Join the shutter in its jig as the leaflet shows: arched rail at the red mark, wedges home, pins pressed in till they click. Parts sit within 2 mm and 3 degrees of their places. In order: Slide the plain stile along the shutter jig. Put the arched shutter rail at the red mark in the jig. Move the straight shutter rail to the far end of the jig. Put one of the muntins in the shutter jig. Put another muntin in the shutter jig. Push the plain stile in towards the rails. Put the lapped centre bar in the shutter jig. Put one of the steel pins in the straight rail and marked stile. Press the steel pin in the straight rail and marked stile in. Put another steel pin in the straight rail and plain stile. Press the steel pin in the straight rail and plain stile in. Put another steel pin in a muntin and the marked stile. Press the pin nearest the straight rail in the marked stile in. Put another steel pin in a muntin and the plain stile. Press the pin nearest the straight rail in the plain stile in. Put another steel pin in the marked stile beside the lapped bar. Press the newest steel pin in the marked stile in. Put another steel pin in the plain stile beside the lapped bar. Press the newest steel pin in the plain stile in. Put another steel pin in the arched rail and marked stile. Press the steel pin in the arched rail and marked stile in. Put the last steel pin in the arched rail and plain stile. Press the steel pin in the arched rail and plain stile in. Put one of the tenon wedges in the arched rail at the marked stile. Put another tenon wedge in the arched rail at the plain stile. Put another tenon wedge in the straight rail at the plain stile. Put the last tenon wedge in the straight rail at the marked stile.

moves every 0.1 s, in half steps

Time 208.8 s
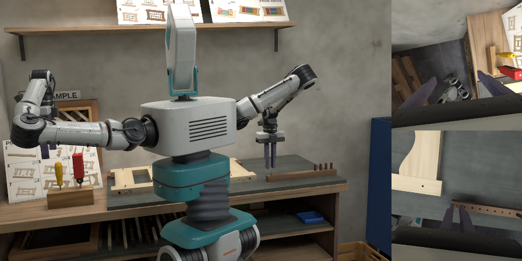C511 R584631698500600501597500522017e606520641 L365578591500600500483500598128e377544524

R506504491
hold
hold
hold
hold
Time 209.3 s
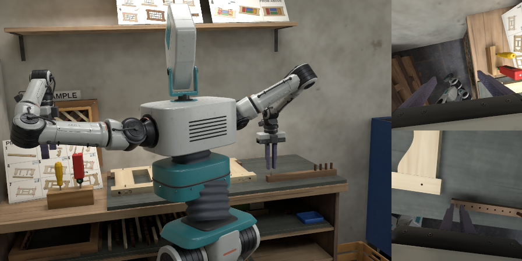C511 R584631697500600500597500522017e606520640 L365578591500600500483500599128e377544524

R500508498
R500518498
R499520498
R500516500
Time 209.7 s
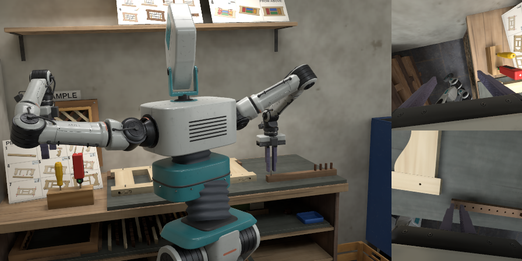C511 R584635697500600500597500522017e606521642 L365578591500600500483500599128e377544524

R500508500
hold
hold
R500500500500500502482
hold
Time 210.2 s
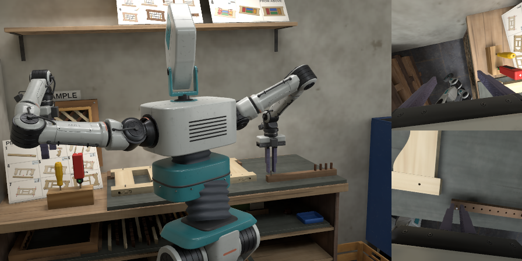C511 R584635697500600500597500522017e606521642 L365578591500600500483500599128e377544524

hold
hold
hold
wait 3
R500490500
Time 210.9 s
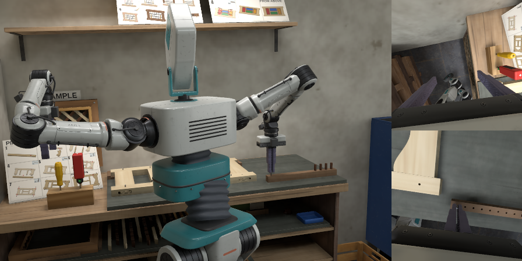C511 R584635697500600500597500522004e606521642 L365578591500600500483500599128e377544524

R500478500
R498464500
R492456500
R470464505500494500500
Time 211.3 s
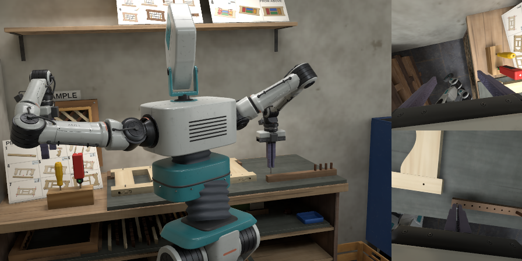C511 R583628697500600500597500522004e605519638 L365578591500600500483500598128e377544524

R444478509498488500500
R421494514498482500500
R408504517500478500500e506522563
R408510517500480500500
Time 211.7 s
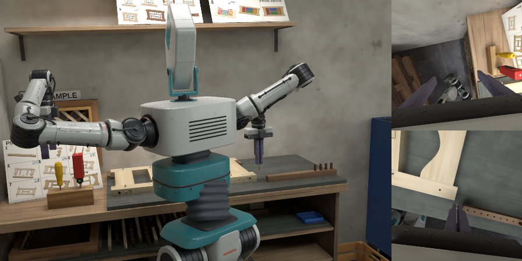C511 R567626700501600499594500535004e605520648 L365578591500600500483500599128e377544524

R418512516500482502500
R434512511501486502500
R449512508501490502500
R468512505500494500500
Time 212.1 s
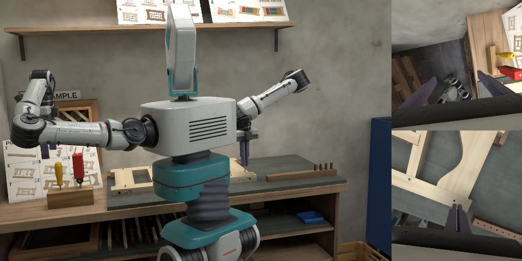C511 R552628703500600500589500545004e605527661 L365578591500600500483500599128e377544524

R485510503500496500500
R494506501
hold
hold
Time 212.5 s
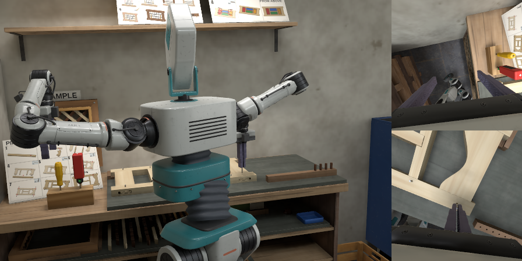C511 R550630703500600500589500546004e605528664 L365578591500600500483500599128e377544524

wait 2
R502502500
R501504502
R500506500
R500508500
